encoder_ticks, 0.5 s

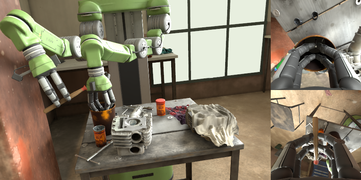R joints 16 55 37 24 82 -147 -142, 685 -275 196, 11 35 -93, -96 -21 -19, 7, tips 18 -12 146, 18 11 146, -18 11 145, -18 -12 145. L joints -37 49 32 24 48 -134 -31, 565 -162 88, 1 3 -100, 46 89 3, 0, tips 19 7 146, 18 -8 146, -18 -6 146, -18 4 146. Torso joints 511. Base. Camera 1329 -97 398, -95 9 -29, 12 99 -9
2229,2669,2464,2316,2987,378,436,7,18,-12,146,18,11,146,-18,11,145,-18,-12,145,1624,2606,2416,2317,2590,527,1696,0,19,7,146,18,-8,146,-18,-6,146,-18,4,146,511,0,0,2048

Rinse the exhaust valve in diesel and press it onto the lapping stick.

2229,2669,2464,2315,2987,378,436,0,18,13,131,17,-25,122,-19,-23,123,-19,23,124,1639,2565,2512,2251,2596,584,2038,0,19,-3,141,18,7,138,-18,8,139,-18,-11,138,511,0,0,2048
